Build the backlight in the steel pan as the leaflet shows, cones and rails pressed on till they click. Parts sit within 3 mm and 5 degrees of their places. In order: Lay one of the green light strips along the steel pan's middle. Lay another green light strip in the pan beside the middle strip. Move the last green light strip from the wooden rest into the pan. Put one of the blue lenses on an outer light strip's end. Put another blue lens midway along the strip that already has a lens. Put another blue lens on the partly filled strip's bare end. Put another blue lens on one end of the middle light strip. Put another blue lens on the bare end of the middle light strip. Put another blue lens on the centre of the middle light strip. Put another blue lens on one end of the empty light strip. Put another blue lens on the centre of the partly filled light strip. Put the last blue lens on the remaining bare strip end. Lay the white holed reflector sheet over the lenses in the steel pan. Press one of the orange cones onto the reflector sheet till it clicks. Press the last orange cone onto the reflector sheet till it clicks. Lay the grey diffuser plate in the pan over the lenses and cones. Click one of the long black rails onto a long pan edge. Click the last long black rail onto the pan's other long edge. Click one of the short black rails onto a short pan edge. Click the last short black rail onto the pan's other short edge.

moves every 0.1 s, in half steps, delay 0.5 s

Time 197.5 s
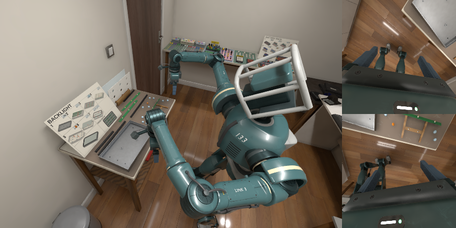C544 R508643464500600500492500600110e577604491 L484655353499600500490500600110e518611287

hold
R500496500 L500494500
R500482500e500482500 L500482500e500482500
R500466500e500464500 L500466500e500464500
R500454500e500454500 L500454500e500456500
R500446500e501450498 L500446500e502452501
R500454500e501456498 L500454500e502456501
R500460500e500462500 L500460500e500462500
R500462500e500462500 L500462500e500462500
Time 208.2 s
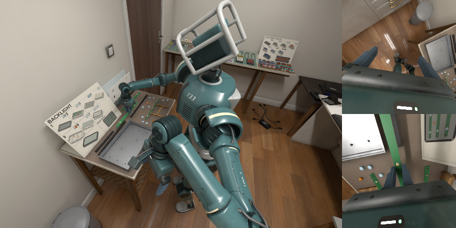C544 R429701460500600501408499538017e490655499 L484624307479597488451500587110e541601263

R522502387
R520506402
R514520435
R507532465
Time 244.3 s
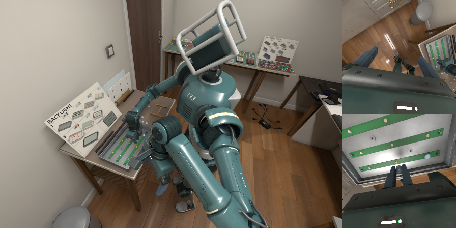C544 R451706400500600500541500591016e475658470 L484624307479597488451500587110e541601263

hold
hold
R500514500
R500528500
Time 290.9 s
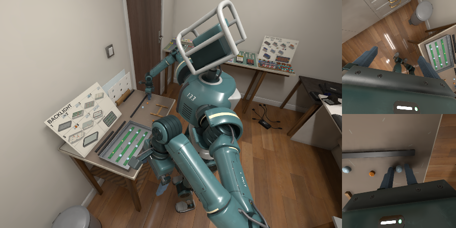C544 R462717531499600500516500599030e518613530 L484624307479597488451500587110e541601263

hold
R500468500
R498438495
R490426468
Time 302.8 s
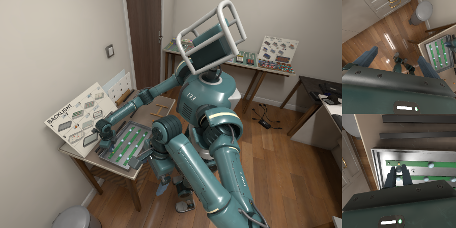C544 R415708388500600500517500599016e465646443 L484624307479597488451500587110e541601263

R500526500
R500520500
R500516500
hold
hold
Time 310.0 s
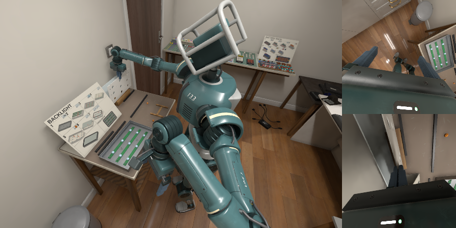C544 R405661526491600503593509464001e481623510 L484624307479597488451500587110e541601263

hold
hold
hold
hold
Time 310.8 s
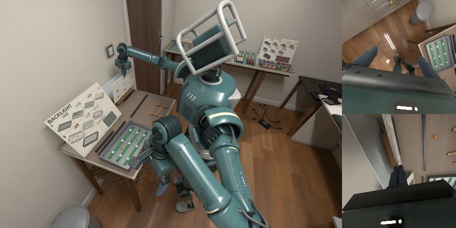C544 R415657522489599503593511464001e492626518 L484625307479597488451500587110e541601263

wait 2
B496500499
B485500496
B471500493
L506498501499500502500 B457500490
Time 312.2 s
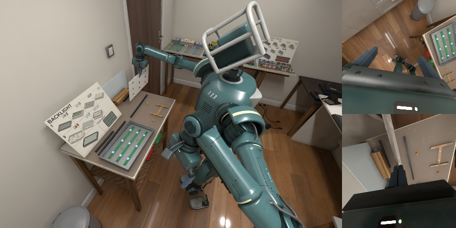C544 R452657532490599504591511459001e529626524 L509624314478597489456500590110e564601267

hold
hold
hold
hold
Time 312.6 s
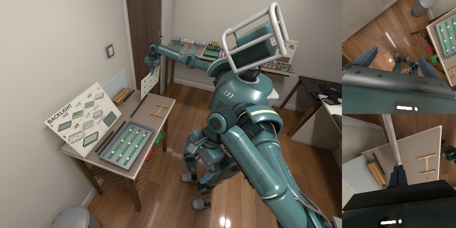C544 R469657536489599504590511457001e545626526 L521624317477597489458500591110e574601268

hold
R495502488502488501500
R493506476505474503500
R489510460507460504500
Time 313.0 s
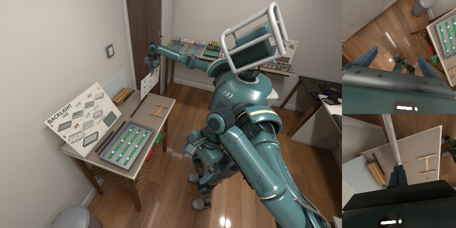C544 R468657536490599504590511457001e544626526 L520624317478597489458500591110e574601268

R484512449510450503500
R479508441512442504500
R476504438513436505500
R476496438513436505500
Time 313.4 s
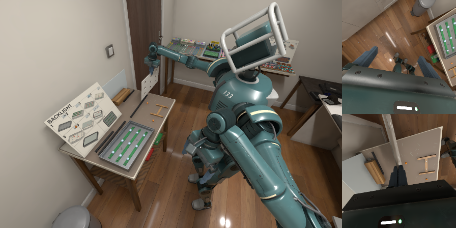C544 R467658533489599505593512466001e544626526 L520624316478597489458500591110e574601268

R476488435515436506500
R475482432518438505500
R476482431520438506500
R478480430521440507500
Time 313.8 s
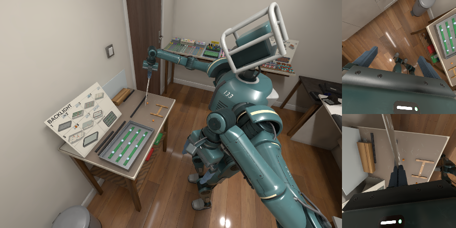C544 R463660521483598508598516509001e543628525 L520624316478597489458500591110e574601268

R480478426523440508500
R481478424526440507500
R482482423526442507500
R484486419528444506500
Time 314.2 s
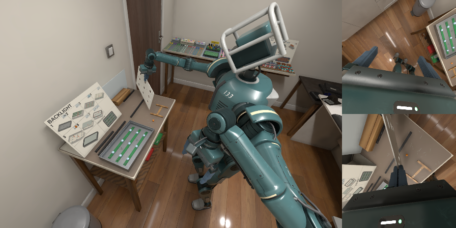C544 R457657507475596511582515556001e538629521 L520624316478597489458500591110e574601268

R485488417532446508500e468494474
R487494414534446509500
R490502413534448509500
R491510409536450508500
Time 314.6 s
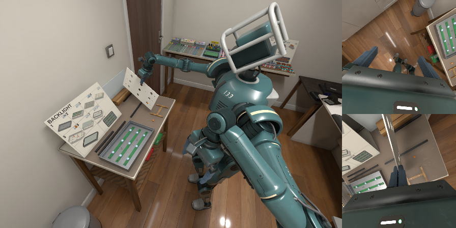C544 R452653490465592516548504588001e532629517 L520624316478597489458500591110e574601268

R492516408540452510500
R497526403542454511500
R501534401541458513500
R503544395544462512500
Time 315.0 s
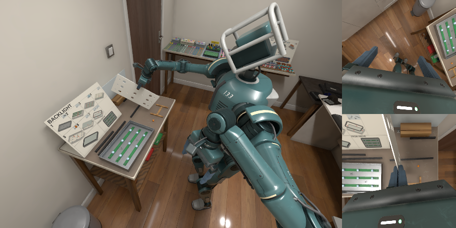C544 R449652472452585522510481598001e525629511 L520624316478597489458500591110e574601268

R504552394545466513500e464516422
R509562389546468515500e468518411
R514572388548470516500e475526398
R518582385550474517500
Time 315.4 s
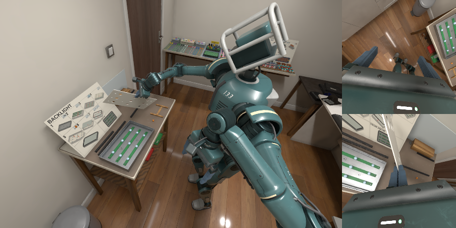C544 R448657451438573528480451585001e517632500 L520624316478597489458500591110e574601268

R519586388547478518500
R519584399541484517500
R519580413533490515500
R517564434524492510500
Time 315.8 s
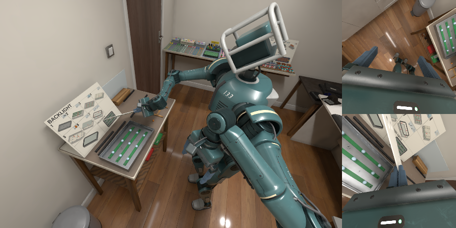C544 R449673424422552535469419550001e510636480 L520624317478597489458500591110e574601268

R512546456517494507500
R504524480
R501508494502500501500
hold
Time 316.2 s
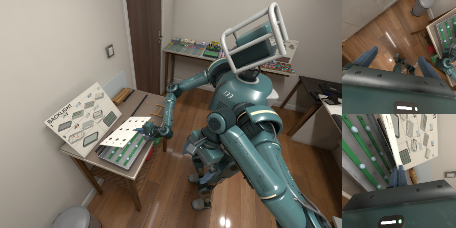C544 R452689405414533539474406523001e512646453 L520624316478597489458500591110e574601268

hold
hold
hold
hold
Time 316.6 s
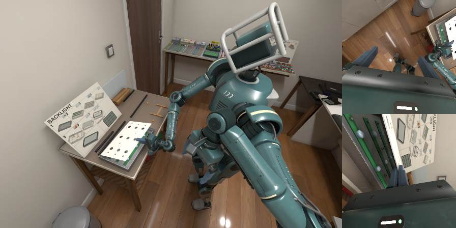C544 R453696399412527539477404515001e516650444 L520624316478597489458500591110e574601268

R497500501
hold
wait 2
R499514497502502501500
R498528495
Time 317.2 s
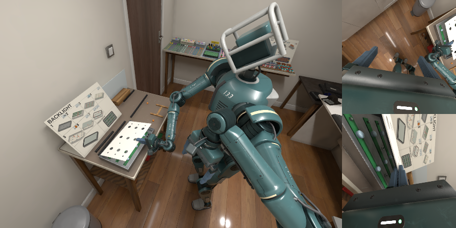C544 R453696399412527539477404515001e516650444 L520624316478597490458500591110e574601268

R498530495e512506477
R501522498
R501512503
R500506504
R499502506
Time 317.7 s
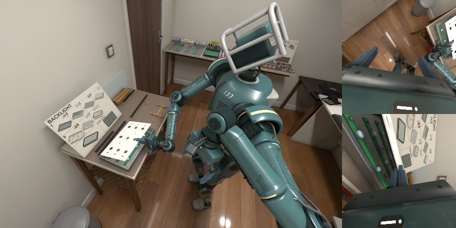C544 R452699399412527540477404514001e517651441 L520624316478597490458500591110e574601268

R500502504
R499508502503500499500
R498514499506502497500
R496518498506500497500
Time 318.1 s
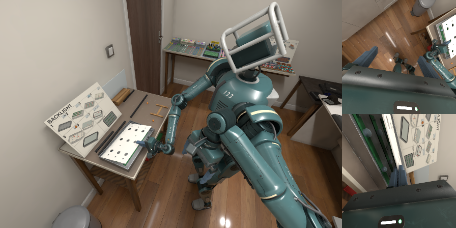C544 R452702399412527540477404514001e518651440 L520624316478597489458500591110e574601268

R496520498
R494518499
R494514499
hold
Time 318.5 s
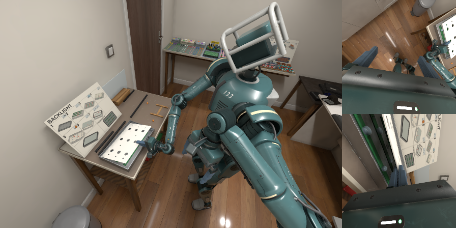C544 R452703399413526541477404513001e519652439 L520624316478597490458500591110e574601268

R495508502
hold
hold
R496486500502500492500
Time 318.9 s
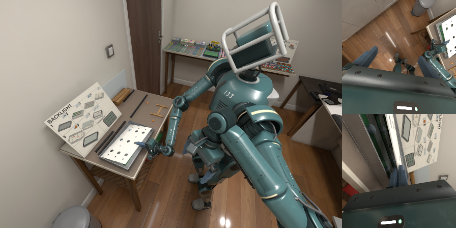C544 R452706399412525541479403512002e521653436 L520624317477597489458500591110e574601268

R494466499500500491500
R496458498500500491500
R499462497
R501476498
R500492500500500500500
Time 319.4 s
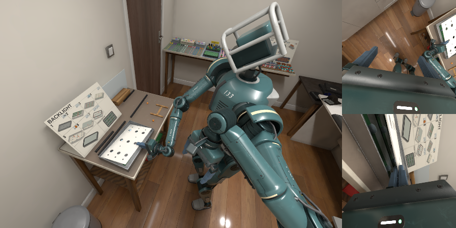C544 R452705399412526541478403513001e520653437 L520624316478597490458500591110e574601268

hold
hold
R499506497497500505500
R499514497496500507500
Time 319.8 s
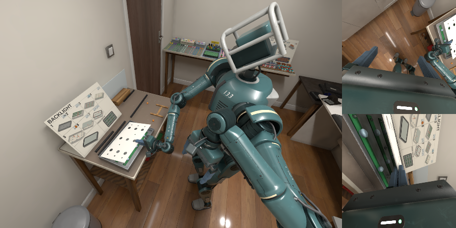C544 R452698398414529541474404513001e516649441 L520624316478597490458500591110e574601268

R499520497497500505500
R500520500
R501512503
R500506504
